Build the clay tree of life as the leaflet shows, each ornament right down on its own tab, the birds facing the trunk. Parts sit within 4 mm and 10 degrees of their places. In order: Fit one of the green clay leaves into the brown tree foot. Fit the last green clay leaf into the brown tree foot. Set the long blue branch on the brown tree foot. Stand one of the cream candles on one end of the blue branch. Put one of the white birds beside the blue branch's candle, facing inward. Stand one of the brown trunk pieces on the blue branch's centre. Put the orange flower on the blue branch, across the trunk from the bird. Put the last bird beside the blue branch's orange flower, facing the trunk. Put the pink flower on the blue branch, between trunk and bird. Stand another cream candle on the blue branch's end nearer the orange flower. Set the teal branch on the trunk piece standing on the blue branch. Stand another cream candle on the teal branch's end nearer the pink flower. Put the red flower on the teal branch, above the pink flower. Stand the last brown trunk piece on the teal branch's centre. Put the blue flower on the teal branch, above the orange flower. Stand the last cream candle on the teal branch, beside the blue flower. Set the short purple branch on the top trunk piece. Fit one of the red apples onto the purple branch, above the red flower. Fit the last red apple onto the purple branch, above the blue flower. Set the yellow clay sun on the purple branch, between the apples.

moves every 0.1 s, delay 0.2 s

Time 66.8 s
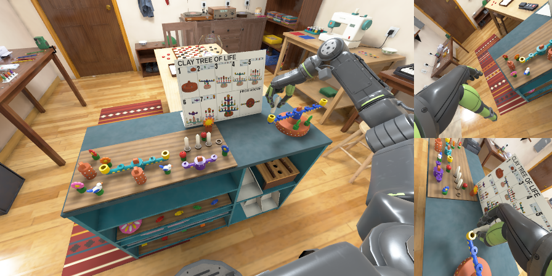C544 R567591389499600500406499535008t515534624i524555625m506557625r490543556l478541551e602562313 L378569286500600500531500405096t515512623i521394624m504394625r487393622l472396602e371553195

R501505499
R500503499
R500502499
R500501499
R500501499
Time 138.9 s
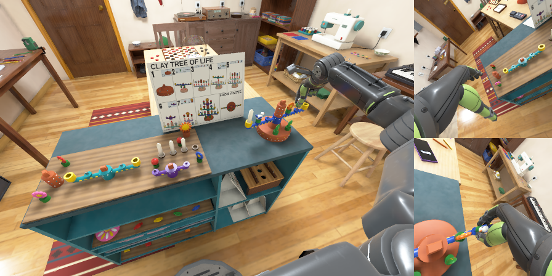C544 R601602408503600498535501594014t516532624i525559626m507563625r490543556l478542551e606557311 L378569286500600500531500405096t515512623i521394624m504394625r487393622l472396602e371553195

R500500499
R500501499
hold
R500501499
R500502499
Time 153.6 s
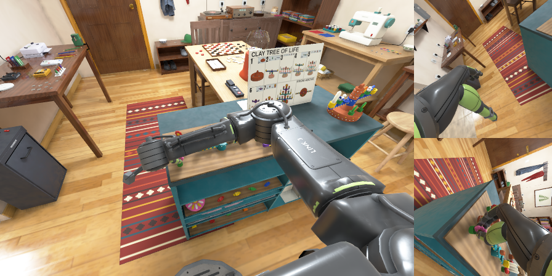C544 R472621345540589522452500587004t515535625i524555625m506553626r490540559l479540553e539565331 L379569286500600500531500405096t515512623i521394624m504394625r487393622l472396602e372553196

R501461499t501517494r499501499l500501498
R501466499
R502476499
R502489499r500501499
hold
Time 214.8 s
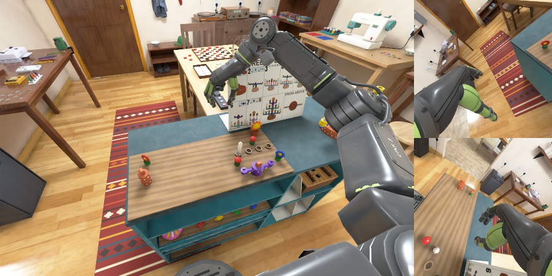C544 R508580370501600499400501491039t514520624i524574625m507574625r490540566l479539559e581556327 L378569286500600500531500405096t515512623i521394624m504394625r487393622l472396602e371553195

R445525480500494501500
R446525481500494501500
R446525481501494501500
R447525481501494500500
R448525480500493500500e456509500
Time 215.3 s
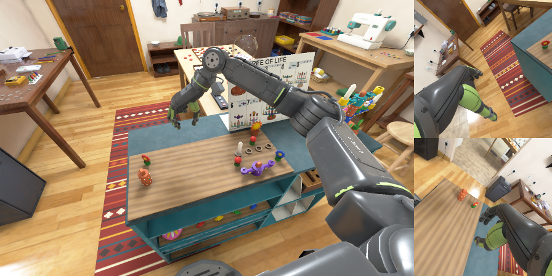C544 R475596358501600499402500478039t514520624i524574625m507574625r490540566l479539559e559564332 L378569286500600500531500405096t515512623i521394624m504394625r487393622l472396602e372553195

R450524481500494501500e456507498
R457521484501495501500
R465518487501496501500
R474516490501497501500
R483513493
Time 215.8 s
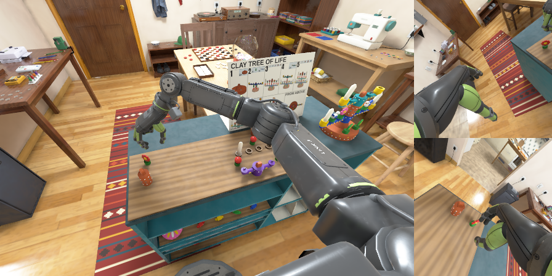C544 R450608349501600500405500468039t514520624i524574625m507574625r490540566l479539559e540567331 L379569286500600500531500405096t515512623i521394624m504394625r487393622l472396602e372553195

R493507497500499500500
R499501499
hold
hold
hold
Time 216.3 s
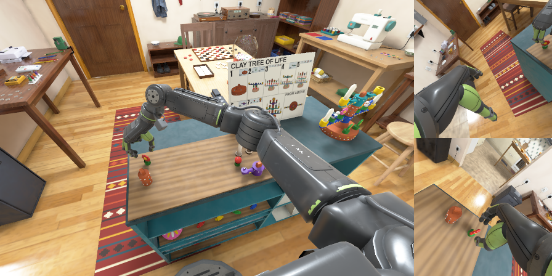C544 R442614346501600500406500465039t514520624i524574625m507574625r490540566l479539559e532570329 L379569286500600500531500405096t515512623i521394624m504394625r487393622l472396602e372553195

hold
hold
hold
R502499500
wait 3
R501510500500499501500t501503500i500499500m500499500
R502521500500498501500t501508499i500496500m500496499r500501498l500501499
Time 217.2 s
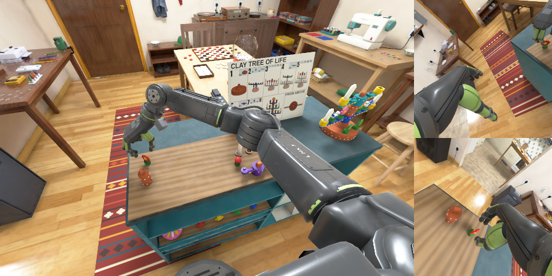C544 R442614346500600500406500465039t514520624i524574625m507574625r490540566l479539559e532570329 L379569286500600500531500405096t515512623i521394624m504394625r487393622l472396602e372553195

R502526500500498500500t501503500i500499500m500498500r500501500l500501500
R501525500t501508499i499496499m500496499r500500499l500500499
R501520499t500497501i500501500m500501501r500500501l500500501
R501514499
R501507499r500500501
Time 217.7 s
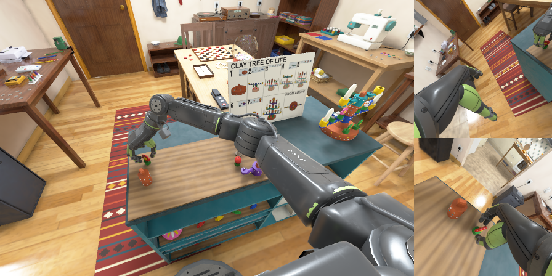C544 R442624347500600500407500463030t516526624i524571625m506571625r490541565l479539559e531575327 L379569286500600500531500405096t515512623i521394624m504394625r487393622l472396602e372553195

hold
hold
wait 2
R501499500t500506500i500495500m500494500
hold
Rt500506500i500495500m500494500
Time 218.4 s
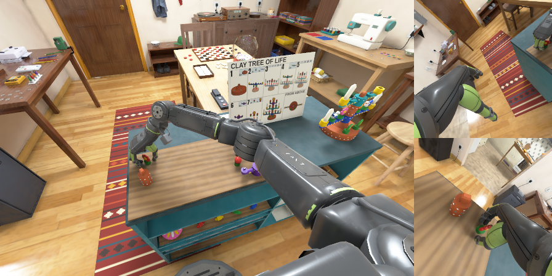C544 R442628347500600500407500463034t515522625i524572625m507572626r490540566l478539560e531578326 L379569286500600500531500405096t515512623i521394624m504394625r487393622l472396602e372553195

Rt500505500i500495500m500494500
Rt500505500i500495500m500494500
Rt500505500i500495500m500494500
Rt499500499i500495500m500499499
Ri500495500
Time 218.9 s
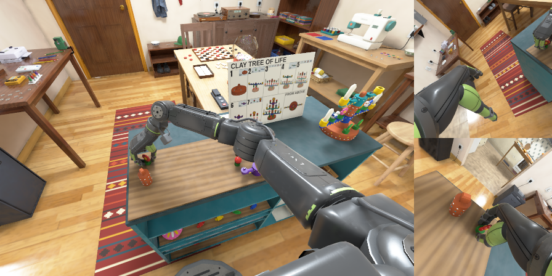C544 R442629347500600500407500463019t516530625i524564625m507563626r490540566l478539560e531578326 L379569286500600500531500405096t515512623i521394624m504394625r487393622l472396602e372553195

Rt500508498i499499499m500495498
Rt501515497i499498499m499493498r500500498l501500498
Rt502516497i499497499m499492498r500500497
Ri499495498l501500497
Rt501512496i499494498m500491497r500500497
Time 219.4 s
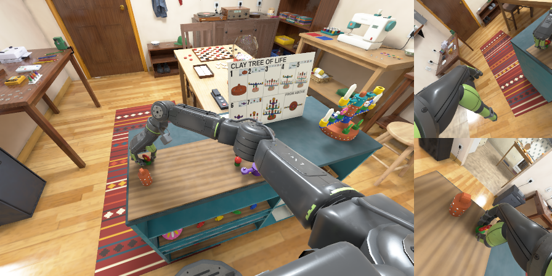C544 R442629347500600500407500463016t515531625i524562625m506563626r490540565l479539559e531578326 L379569286500600500531500405096t515512623i521394624m504394625r487393622l472396602e372553195

Rr500500497l501500498
Rt500513496r500500497l500500498
Rt500514496r500500497l500500498
Ri499494498l500500498
R507491501500502500500t500515496r500501497l500501498
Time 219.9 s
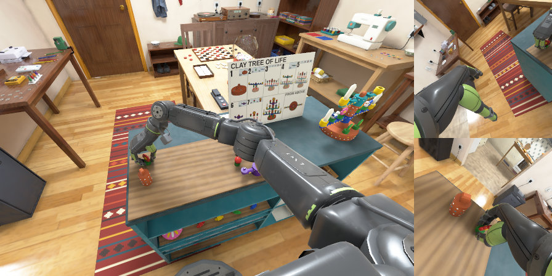C544 R442629347500600500407500463015t516531625i524562625m506562626r490540561l479540555e531578326 L379569286500600500531500405096t515512623i521394624m504394625r487393622l472396602e372553195

R516478505500505500500l500501498e520489508
R530471512500510500500m500491496l500501498e535485511
R545472518500515500500t500515495r499501498e548488510
R554475522500518501500t500516495i499493498l500501499e556490506
R557477522500519501500t500517494r499501499
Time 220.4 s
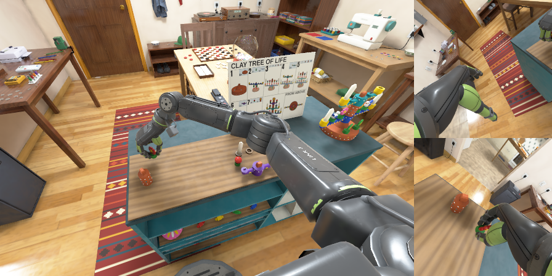C544 R451620351500600500404500474015t516532625i524561625m506562626r490541557l479541552e539574329 L379569286500600500531500405096t515512623i521394624m504394625r487393622l472396602e372553195

R557478522500519500500r500502499
R556480522499519500500m499490496
R556479521499519500500
R557480521500519500500e545486488
R558479520500519500500
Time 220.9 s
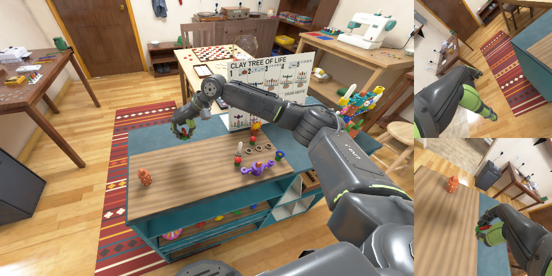C544 R481608363499600500400499510015t516532624i524561625m506562626r490543556l478542551e569569329 L378569286500600500531500405096t515512623i521394624m504394625r487393622l472396602e371553195

R559479520500519500500
R558479519499519500500
R559479518499519500500
R559479517500519500500
R558479516500519500500
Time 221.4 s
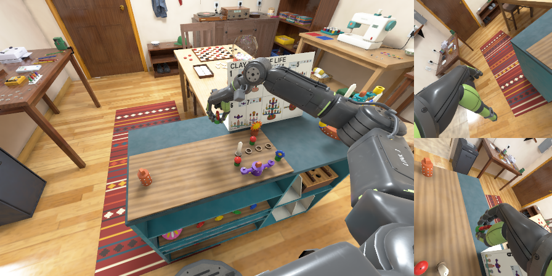C544 R515596376499600500412499548015t516532624i524561625m506562626r490543556l478542551e595562319 L378569286500600500531500405096t515512623i521394624m504394625r487393622l472396602e371553195

R559479516500519500500e524486482
R559480515500519499500
R559479513500519499500t499516495
R560479512500519500500
R560479511500519500500
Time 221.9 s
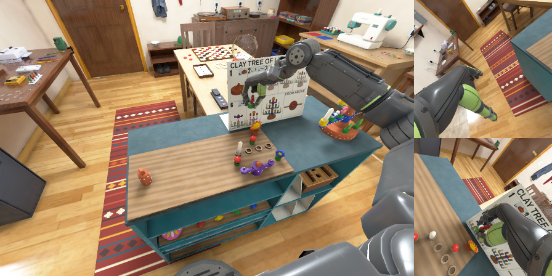C544 R547585385500600500435500576015t516532624i524561625m506562626r490543556l478542551e607556310 L378569286500600500531500405096t515512623i521394624m504394625r487393622l472396602e371553195

R560479510500519500500
R559480508500519500500
R560479507500519500500
R560479506500519500500
R560479504500519499500e504491493
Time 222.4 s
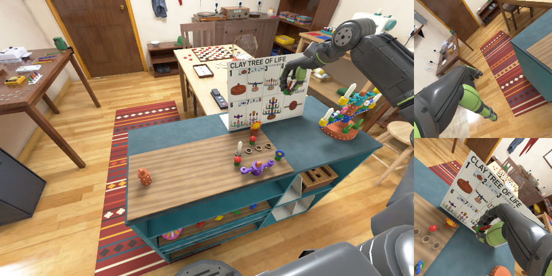C544 R579574391499600500466500594015t516532624i524561625m506562626r490543556l478542551e613553303 L378568286500600500531500405096t515512623i521394624m504394625r487393622l472396602e371553195

R560480503500519499500
R560480503500519500500
R560481503500519500500
R559481503500519499500
R559484504500518499500
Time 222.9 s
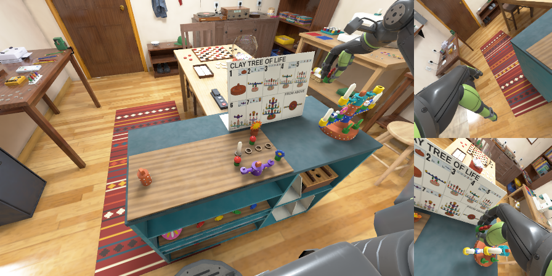C544 R613564394498600500501500600015t516532624i524561625m506562626r490543556l478542551e613548302 L378569286500600500531500405096t515512623i521394624m504394625r487393622l472396602e371553195

R557491504500518499500
R550503503500515499500
R536520502500509499500
R523532502500505499500
R511535502
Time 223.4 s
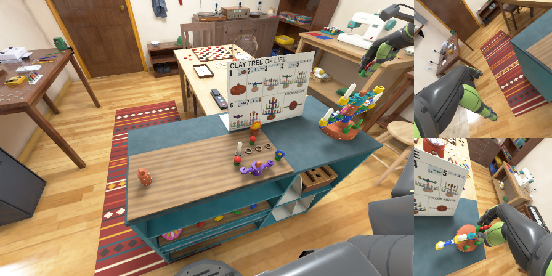C544 R639562395498600500529501596015t515532624i524561625m506562626r490543556l478542551e607542308 L378569286500600500531500405096t515512623i521394624m504394625r487393622l472396602e371553195

R503529501
R499520500501500499500
R499511499e508505491
R499506499
R499503500
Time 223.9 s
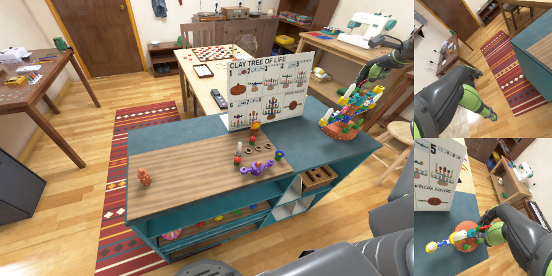C544 R644578396500600500531500595015t515532624i524561625m506562626r490543556l478542551e611549305 L378569286500600500531500405096t515512623i521394624m504394625r487393622l472396602e371553195

R499503500
R499501500t498516495i499492497
R499501499
hold
R500500499
